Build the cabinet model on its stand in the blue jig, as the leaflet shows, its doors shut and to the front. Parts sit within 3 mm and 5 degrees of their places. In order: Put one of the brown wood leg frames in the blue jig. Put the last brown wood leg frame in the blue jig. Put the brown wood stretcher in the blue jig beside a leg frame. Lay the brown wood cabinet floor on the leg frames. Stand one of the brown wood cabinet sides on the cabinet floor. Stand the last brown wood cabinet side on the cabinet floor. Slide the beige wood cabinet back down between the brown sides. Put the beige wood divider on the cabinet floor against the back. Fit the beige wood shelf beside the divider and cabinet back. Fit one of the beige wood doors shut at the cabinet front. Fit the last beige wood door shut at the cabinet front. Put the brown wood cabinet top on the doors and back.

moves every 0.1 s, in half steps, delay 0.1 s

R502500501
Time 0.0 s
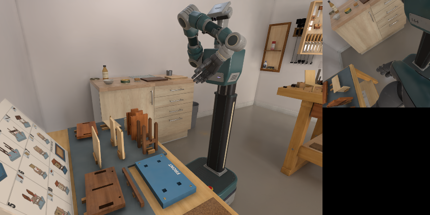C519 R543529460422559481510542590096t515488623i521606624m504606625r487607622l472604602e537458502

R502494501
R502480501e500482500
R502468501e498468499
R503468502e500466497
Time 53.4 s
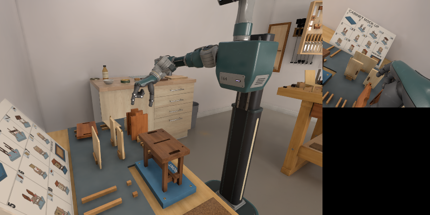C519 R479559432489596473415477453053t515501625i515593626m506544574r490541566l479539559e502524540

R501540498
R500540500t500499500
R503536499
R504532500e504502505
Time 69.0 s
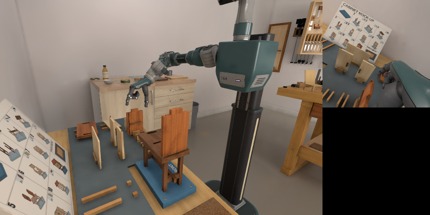C519 R472565444490596472415477453058t515497624i515596625m506544574r490540566l478539560e510517551

R503530499
R503518499
hold
hold
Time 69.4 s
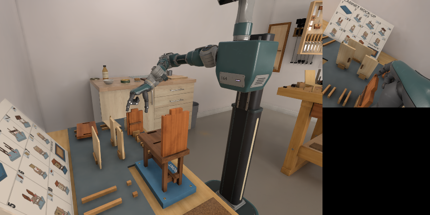C519 R472571444490596472415477453058t515497624i515596625m506544574r490540566l478539560e510519551

hold
Rt500505500i500494500
hold
Ri500494500
Rt500504500i500494500
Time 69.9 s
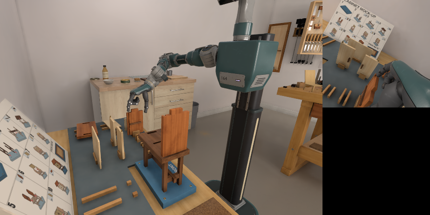C519 R472571444490596472415477453051t515501624i515591625m506544574r490540566l478539560e510519551

Rt500504500i500494500
Rt500504500i500494500
Rt500504500i500495500
Rt500504500i500494500
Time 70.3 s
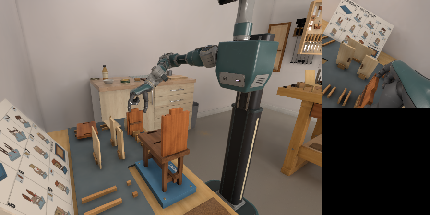C519 R472571444490596472415477453043t515506624i515584625m506544574r490540566l478539560e510519551

Rt500504500i500495500
Rt500499500i500499500
Rt501509500i501491500m500500499r500501499l501501499
Rt501520499i502481498m500500497r500500497l501500497
Rt502528497i503474495
Rm500500497r500500497l501500497
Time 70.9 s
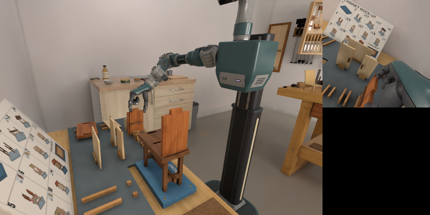C519 R472571444490596472415477453038t515509625i515580626m506544572r490540564l479539558e510519551

R503484499t501527496i502473494m500500497r500500497l501500497
R503458499m500500497r500500497
R503430490m500500497r500500497l500500498
R506412478m500500497r500501497l500500498e486482489
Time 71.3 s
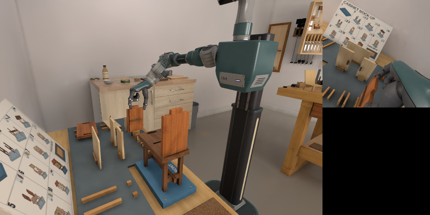C519 R472565444490596472415477453037t515509625i514580625m506544568r490540561l479539555e510517551

R509408461e469486470
R515412444m500500497r500501498l500501498e455502447
R521422431e445506429
R525428424
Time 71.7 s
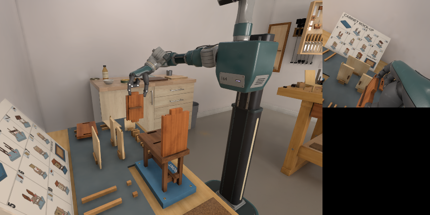C519 R474546435490596472415477453037t515509625i514580625m506544565r490541558l479540552e504516544

R530434420502502501500m500501498r500501498l500501499
R536440417
R539448412502500501500
R543456409r499502499l500501499e462480386
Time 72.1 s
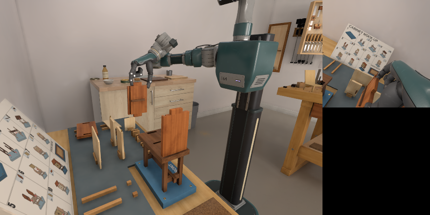C519 R480533417490596473414478453038t515509625i514580625m506545563r490542556l478541551e490516522

R548466410503500499500e470478386
R550476409e481478384
R550492409502500501500
R549512415502500501500
